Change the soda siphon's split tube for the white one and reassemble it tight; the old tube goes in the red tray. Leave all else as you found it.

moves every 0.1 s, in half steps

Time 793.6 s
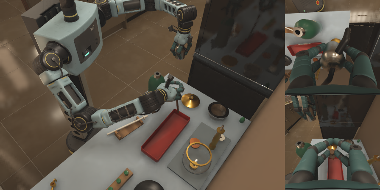C550 R539681411559540570577501436000t519496631i519509631m481511631r481487631e438692380 L549679472500600500571500570028t519523630i519478630m481478630r481522630e513640537

R510544470 Li505541472m505540475r505459473
Li505541472m506540475r505459473
Li505541472m506540475r505459473
Li505541472m506540475r505459473
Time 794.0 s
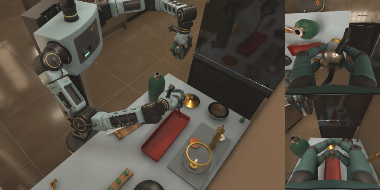C550 R540686407559538571577500436000t519496631i519509631m481511631r481487631e437693380 L549679472500600500571500570028t519523630i519478630m481478630r481522630e513640537

Li505541472m506540475r505459473
Li505541472m506540475r505459473
Li505541472m506540475r505459473
Li505541472m506540475r505459473
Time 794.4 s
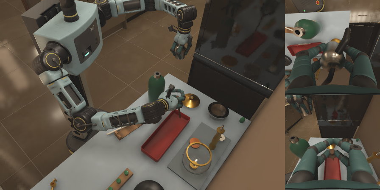C550 R540686407559538571577500436000t519496631i519509631m481511631r481487631e437693380 L549679472500600500571500570028t519523630i519478630m481478630r481522630e513640537

Li505541472m506540475r505459473
Li505541472m506540475r505459473
Li505541472m506540475r506459473
Li505541472m506540475r506459473
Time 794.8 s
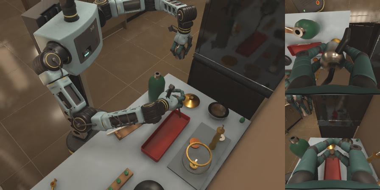C550 R540686407559538571577500436000t519496631i519509631m481511631r481487631e437693380 L549679472500600500571500570028t519523630i519478630m481478630r481522630e513640537

Li505541472m506540475r506459473
Li505541472m506540475r506459473
Li505541472m506540475r506459473
R498500502 Li506541472m506540475r506459473
R496514504 Li506541472m506540475r506459473
R496532504502498498500 Li506541472m506540475r506459473
R496552506502496498500 Li506541472m506540475r506459473
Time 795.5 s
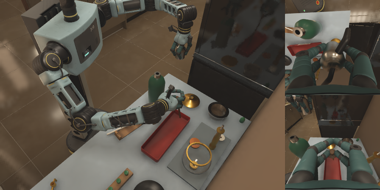C550 R540688407559537571577500436000t519496631i519509631m481511631r481487631e437694381 L549679472500600500571500570028t519523630i519478630m481478630r481522630e513640537

R492562502500496500500 Li506541472m506540475r506459473
R481562487498496502500 Li506541472m506540475r506459473
R466556466496498504500 Li506541472m506540475r506459473
R453548445494498506500 Li506541472m506540475r506459473
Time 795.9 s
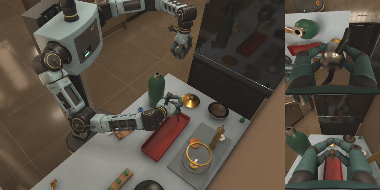C550 R538698406557538573578500438000t519496631i519509631m481511631r481487631e434697381 L550679472500600500571500570028t519523630i519478630m481478630r481522630e513640537

R444542433490500507500 Li506541472m506540475r506459473
R440548425483500513500 Li506541472m506540475r506459473
R438560422477500519500 Li506541472m506540475r506459473
R440574425471500522500 Li506541472m506540475r506459473
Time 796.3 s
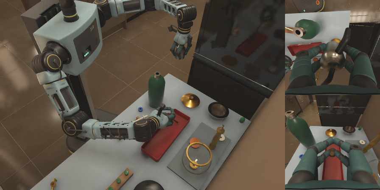C550 R529706394555547569578500438000t519496631i519509631m481511631r481487631e426697376 L549679472500600500571500570028t519523630i519478630m481478630r481522630e513640537

R442584429467500524500 Li506541472m506540475r506459473
R449594439467500526500 Li506541472m506540475r506459473
R455602447467500526500 Li506541472m506540475r506459473
R466610460467500526500 Li506541472m506540475r506459473
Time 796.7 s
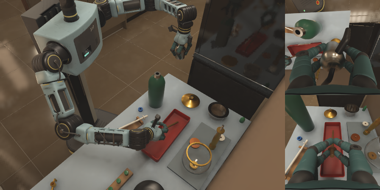C550 R521720384548563561578500438000t519496631i519509631m481511631r481487631e421696372 L549679472500600500571500570028t519523630i519478630m481478630r481522630e513640537

R474610469469500524500 Li506541472m506540475r506459473
R481604479473500521500 Li506541472m506540475r506459473
R485592485479500517500 Li506541472m506540475r506459473
R488584491483500513500 Li506541472m506540475r506459473
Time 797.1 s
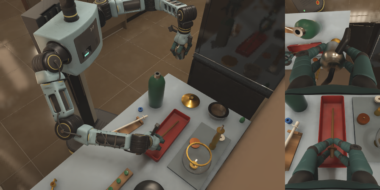C550 R517740378538579548578500438000t519496631i519509631m481511631r481487631e422696372 L549679472500600500571500570028t519523630i519478630m481478630r481522630e513640537

R490578493485500509500 Li506541472m506540475r506459473
R492566496490500507500 Li506541472m506540475r506459473
R494552496492500506500 Li506541472m506540475r506459473
R496530498 Li506541472m506540475r506459473
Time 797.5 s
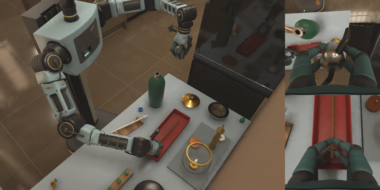C550 R516751377534584543579500438000t519496631i519509631m481511631r481487631e423697374 L549679472500600500571500570028t519523630i519478630m481478630r481522630e513640537

Rt500501498 Li506541472m506540475r506459473
Rt500497499i500500499m500499500r500502499 Li506541472m506540475r506459473
Rt500490500i500506500m500504500r500498500 Li506541472m506540475r506459473
Rt500486500i500511500m500507500r500495500 Li506541472m506540475r506459473
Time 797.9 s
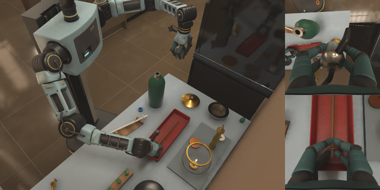C550 R515753377533584542579500438000t519494631i519509631m481512631r481486631e424697375 L549679472500600500571500570028t519523630i519478630m481478630r481522630e513640537

R498498502t500488500m500507500r500494500 Li506541472m506540475r506459473
Rt500493500r500496500 Li506541472m506540475r506459473
Ri500502500 Li506541472m506540475r506459473
Li506541472m506540475r506459473
Li506541472m506540475r506459473
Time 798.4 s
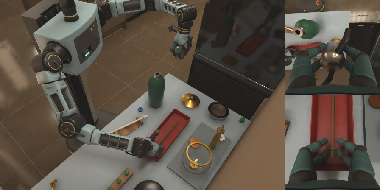C550 R515753377533584542578500438022t519481631i519519631m481519631r481481631e424697375 L549679472500600500571500570028t519523630i519478630m481478630r481522630e513640537

Li506541472m507540475r506459473
Li506541472m507540475r506459473
Li506541472m507540475r506459473
Li506541472m507540475r506459473
Li506541472m507540475r506459473
Li506541472m507540475r506459473
R498492502 Li506541472m507540475r506459473
R498482502 Li506541472m507540475r506459473
R498462500 Li506541472m507540475r506459473
R498436500 Li506541472m507540475r506459473
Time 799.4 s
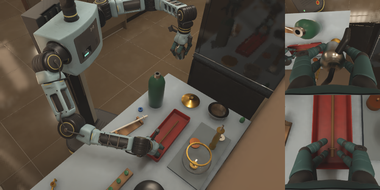C550 R515750377533584542578500438022t519481631i519519631m481519631r481481631e423697374 L549679472500600500571500570028t519523630i519478630m481478630r481522630e513640537

R495422514500504500500t500497500i500503500m500503500r500497500 Li506541472m507540475r506459473
R492420540500510500500 Li506541472m507540475r506459473
R484436571500518502500 Li506541472m507540475r506459473
R481460599500526502500 Li506541472m507540475r506459473
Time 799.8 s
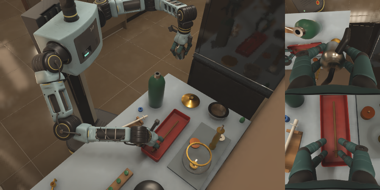C550 R514738384536585539574500433027t519478631i519522631m481522631r481479631e419696372 L549679472500600500571500570028t519523630i519478630m481478630r481522630e513640537

R476482615500532502500 Li506541472m507540475r506459473
R475494625500534500500 Li506541472m507540475r506459473
R475498627500536500500 Li506541472m507540475r506459473
R475498629500536500500 Li506541472m507540475r506459473
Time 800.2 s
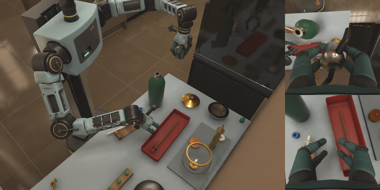C550 R511737403542586531560500420028t519478631i519522631m481522631r481478631e413702377 L549679472500600500571500570028t519523630i519478630m481478630r481522630e513640537

R477498621500534500500 Li506541472m507540475r506459473
R478496613500532500500 Li506541472m507540475r506459473
R483496593502526500500 Li506541472m507540475r506459473
R486498567502520500500e504516532 Li506541472m507540475r506459473
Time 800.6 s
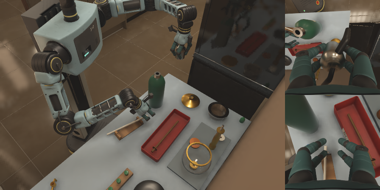C550 R508737421546586523545500411028t519478631i519522631m481522631r481478631e411707385 L549679472500600500571500570028t519523630i519478630m481478630r481522630e513640537

R490498541 Li506541472m507540475r506459473
R493498520500506500500 Li506541472m507540475r506459473
Li506541472m507540475r506459473
R498500502 Li506541472m507540475r507459473
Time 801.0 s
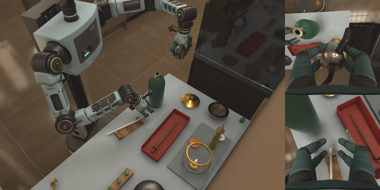C550 R507737424547586521541500409028t519478631i519522631m481522631r481478631e411709388 L549679472500600500571500570028t519523630i519478630m481478630r481522630e513640537

Li506541472m507540475r507459473
Li506541472m507540475r507459473
Li506541472m507540475r507459473
R498498500 Li506541472m507540475r507459473
R498508502 Li506541472m507540475r507459473
R498524506 Li506541472m507540475r507459473
R497544510500498502500 Li506541472m507540475r507459473
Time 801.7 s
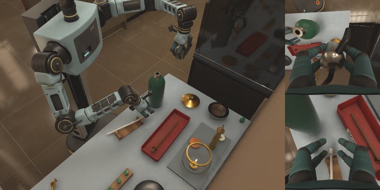C550 R507739425547586521542500409028t519478631i519522631m481522631r481478631e411709388 L549679472500600500571500570028t519523630i519478630m481478630r481522630e513640537

R497562512 Li506541472m507540475r507459473
R497564510 Li506541472m507540475r507459473
R498558506 Li506541472m507540475r507459473
R498540502 Li506541472m507540475r507459473
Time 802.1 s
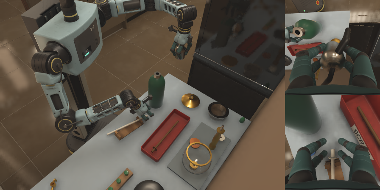C550 R507749426546586522542500409028t519478631i519522631m481522631r481478631e410710390 L549679472500600500571500570028t519523630i519478630m481478630r481522630e513640537

Li506541472m507540475r507459473
R498508500 Li506541472m507540475r507459473
Li506541472m507540475r507459473
Rt500505500i500495500m500495500r500506500 Li506541472m507540475r507459473
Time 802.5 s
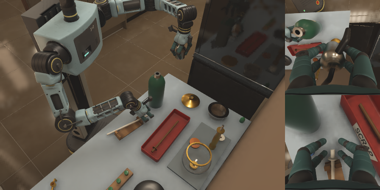C550 R507751426546586522542500409028t519478631i519522631m481522631r481478631e409710391 L549679472500600500571500570028t519523630i519478630m481478630r481522630e513640537

Li507541472m507540475r507459473
Ri500495500m500495500 Li507541472m507540475r507459473
Rt500505500i500495500m500495500r500506500 Li507541472m507540475r507459473
Rt500505500i500495500m500495500r500506500 Li507541472m507540475r507459473
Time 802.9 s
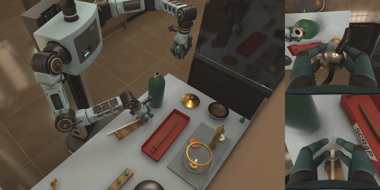C550 R507751426546586522542500409016t519484631i519516631m481516631r481485631e409710391 L549679472500600500571500570028t519523630i519478630m481478630r481522630e513640537

Rt500505500i500495500m500495500r500506500 Li507541472m507540475r507459473
Rt500505500i500495500m500495500r500506500 Li507541472m507540475r507459473
Rt500505500i500495500m500495500r500506500 Li507541472m507540475r507459473
Rt500505500i500495500m500500499r500501499 Li507541472m507540475r507459473
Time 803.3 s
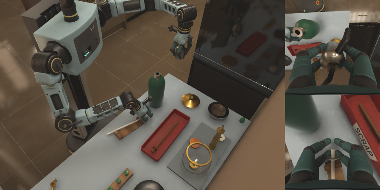C550 R507751426546586522542500409004t519490631i519510631m481513632r481489632e409710391 L549679472500600500571500570028t519523630i519478630m481478630r481522630e513640537

Rt500505500i500495500m500500499r500500499 Li507541472m507540475r507459473
Rt500505500i500495500m500500499 Li507541472m507540475r507459473
Rt500501499i500497498m500494498r500507498 Li507541472m507540475r507459473
R498492500i500498498 Li507541472m507540475r507459473
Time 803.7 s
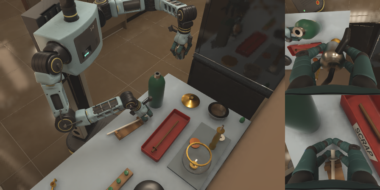C550 R507751426546586522542500409000t519493631i519507631m481513631r481489631e409710391 L549679472500600500571500570028t519523630i519478630m481478630r481522630e513640537

R498480500t500501499i500497498m500493499r500508498 Li507541472m507540475r507459473
R498464500i500497499 Li507541472m507540475r507459473
R498448500 Li507541472m507540475r507459473
R498428500 Li507541472m507540475r507459473
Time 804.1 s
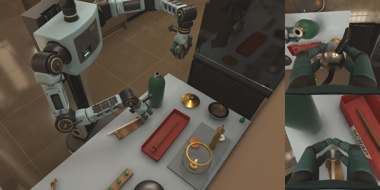C550 R507745426546586522542500409000t519493631i519507631m481513632r481490632e410710390 L549679472500600500571500570028t519523630i519478630m481478630r481522630e513640537

R498408500 Li507541472m507540475r507459473
R498394500 Li507541472m507540475r507459473
R498384502500500498500e541486486 Li507541472m507540475r507459473
R498380502 Li507541472m507540475r507459473
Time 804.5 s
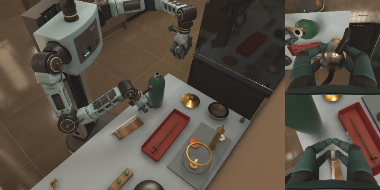C550 R507731426546586522542500409000t519493631i519507631m481513632r481491632e414709388 L549679472500600500571500570028t519523630i519478630m481478630r481522630e513640537

R498376500 Li507541472m507540475r507459473
R498376500 Li507541472m507540475r507459473
R498376500502500500500 Li507541472m507540475r507459473
R498376502e574468496 Li507541472m507540475r507459473
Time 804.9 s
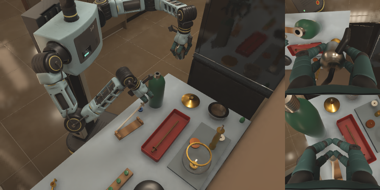C550 R507708426547585522542500409000t519493631i519507631m481509631r481495630e423705387 L549679472500600500571500570028t519523630i519478630m481478630r481522630e513640537

R498378502e577450476 Li507541472m507540475r507459473
R498386502500498498500e572436460 Li507541472m507540475r507459473
R498400500e563432455 Li507541472m507540475r507459473
R498422500e546442462 Li507541472m507540475r507459473
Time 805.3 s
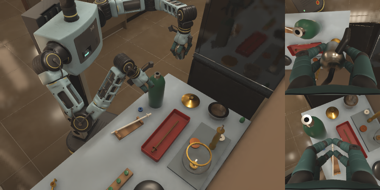C550 R507692426548585522542500409000t519493631i519507631m481509631r481495630e435697382 L550679472500600500571500570028t519523630i519478630m481478630r481522630e513640537

R498444500e532454472 Li507541472m507540475r507459473
R498466500e519470481 Li507541472m507540475r507459473
R498482500 Li507541472m507540476r507459473
Li507541472m507540476r507459473
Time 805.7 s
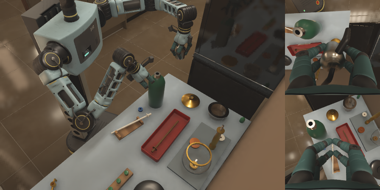C550 R507685426548585522543500410000t519493631i519507631m481509631r481495630e439691378 L549679472500600500571500570028t519523630i519478630m481478630r481522630e513640537

Li507541472m507540475r507459473
Li507541472m507540475r507459473
Li507541472m507540475r507459473
Li507541472m507540476r507459473
Li507541472m507540476r507459473
Li507541472m507540476r507459473
Li507541472m507540476r507459473
Li507541472m507540476r507459473
Li507541472m507540476r507459473
Li507541472m507540476r507459473
Li507541472m507540476r507459473
Li507541472m507540476r507459473
R498502500m500498499 Li507541472m507540476r507459473
R500518500t500498500i500502500m500501500r500498500e489498487 Li507541472m507540476r507459473
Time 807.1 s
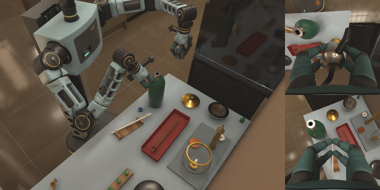C550 R508685426548585522543500410000t519493631i519507631m481509631r481495630e439691378 L549679472500600500571500570028t519523630i519478630m481478630r481522630e513640537

R502540502500500502500t500490500i500509500m500508500r500489501e479498479 Li507541472m507540476r507459473
R504576504t500486500i500514500m500513500r500484501e465510480 Li507541472m507540476r507459473
R508606504500500504500t500487500i500513500e457524490 Li507541472m507540476r507459473
R510628507498500504500r500491500e452534499 Li507541472m507540476r507459473
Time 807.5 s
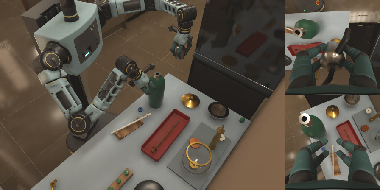C550 R509698427546586522543500410023t519480631i519519631m481520631r481481631e434692376 L549679472500600500571500570028t519523630i519478630m481478630r481522630e513640537

R512636507498500504500e451538511 Li507541472m507540476r507459473
R512638507498500504500e455542522 Li507541472m507540476r507459473
R512638507498500504500 Li507541471m507540475r507459472
R510632509 Li507541471m507540475r507459472
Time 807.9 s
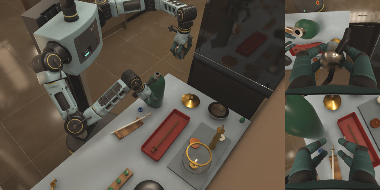C550 R511720428544588521543501410028t519478631i519522631m481522631r481478631e427698378 L549679472500600500571500570028t519523630i519478630m481478630r481522630e513640537

R510622507498498502500 Li507541472m507540475r507459472
R506596506498498502500 Li507541472m507540475r507459472
R504566504 Li507541472m507540475r507459472
R502536502 Li507541472m507540475r507459472
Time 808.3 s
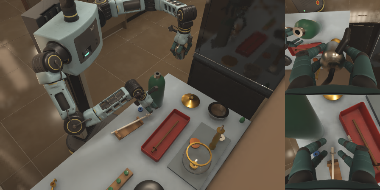C550 R513735429542588521544501410028t519478631i519522631m481522631r481478631e424702381 L549679472500600500571500570028t519523630i519478630m481478630r481522630e513640537

Li507541472m507540475r507459472
R498504500 Li507541472m507540475r507459472
Li507541472m507540475r507459472
Li507541472m507540475r507459472
Li507541472m507540475r507459472
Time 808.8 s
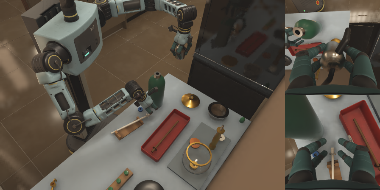C550 R513737429542588521543500410028t519478631i519522631m481522631r481478631e423702382 L549679472500600500571500570028t519523630i519478630m481478630r481522630e513640537

R498508500 Li507541472m507540475r507459472
R498524500 Li507541472m507540475r507459472
R498544500 Li507541472m507540475r507459472
R496560500 Li507541472m507540475r507459472
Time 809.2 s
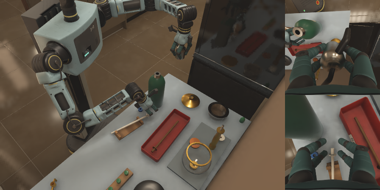C550 R513741429542588521543500410028t519478631i519522631m481522631r481478631e423703382 L549679472500600500571500570028t519523630i519478630m481478630r481522630e513640537

R496564500 Li507541472m507540475r507459472
R496554500 Li507541472m507540475r507459472
R498538502 Li507541472m507540475r507459472
Li507541472m507540475r507459472
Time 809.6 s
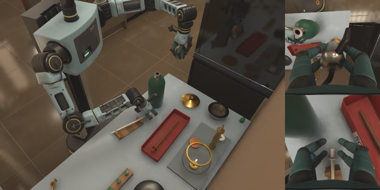C550 R513749429542588521543500410028t519478631i519522631m481522631r481478631e421705384 L549679472500600500571500570028t519523630i519478630m481478630r481522630e513640537

Li507541472m507540475r507459472
Li507541472m507540475r507459472
Rt500505500i500496500m500496500r500505500 Li507541472m507540475r507459472
Li507541472m507540475r507459472
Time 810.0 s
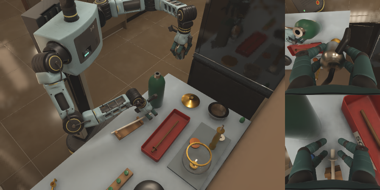C550 R513750429542588521543500410024t519480631i519520631m481520631r481480631e420705384 L549679472500600500571500570028t519523630i519478630m481478630r481522630e513640537

Ri500496500m500496500r500505500 Li507541472m507540475r507459472
Rt500505500i500496500m500496500r500505500 Li507541472m507540475r507459472
Rt500505500i500496500m500496500r500505500 Li507541472m507540475r507459472
Ri500496500m500496500r500505500 Li507541472m507540475r507459472
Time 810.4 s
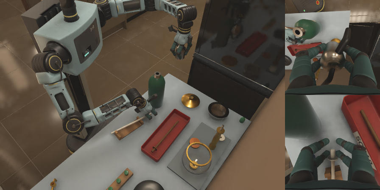C550 R513750429542588521543500410015t519485631i519516631m481516631r481485631e420705384 L549679472500600500571500570028t519523630i519478630m481478630r481522630e513640537

Rt500505500i500496500m500496500r500505500 Li507541472m508540475r507459472
Rt500505500i500496500m500496500r500505500 Li507541472m508540475r507459472
Ri500496500m500496500r500505500 Li507541472m508540475r507459472
Rt500505500i500496500m500501500r500500499 Li507541472m508540475r507459472
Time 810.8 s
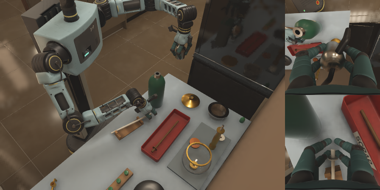C550 R513750429542588521543500410004t519491631i519511631m481514631r481489632e420705384 L549679472500600500571500570028t519523630i519478630m481478630r481522630e513640537

Rt500505500i500496500m500501500r500500499 Li507541472m508540475r507459472
Ri500496500 Li507541472m508540475r507459472
Ri500498500 Li507541472m508540475r507459472
Rt500501499i500498499m500495499r500504499 Li507541472m508540475r507459472
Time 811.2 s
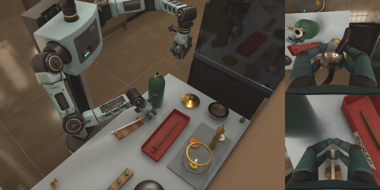C550 R513750429542588521543500410000t519495631i519509631m481515631r481489631e420705384 L549679472500600500571500570028t519523630i519478630m481478630r481522630e513640537

Li507541472m508540475r507459472
Rt500502499i500497499m500495499r500505499 Li507541472m508540475r507459472
Ri500497499 Li507541472m508540475r507459472
Li507541472m508540475r507459472
R498498500 Li507541472m508540475r507459472
R498488500 Li507541472m508540475r507459472
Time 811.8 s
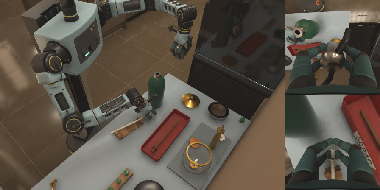C550 R513750429542588521543500410000t519495631i519508631m481514632r481490631e420705384 L549679472500600500571500570028t519523630i519478630m481478630r481522630e513640537

R498476498498502500500 Li507541472m508540475r507459472
R498458498 Li507541472m508540475r507459472
R498444500e513488487 Li507541472m508540475r507459472
R498428500 Li507541472m508540475r507459472
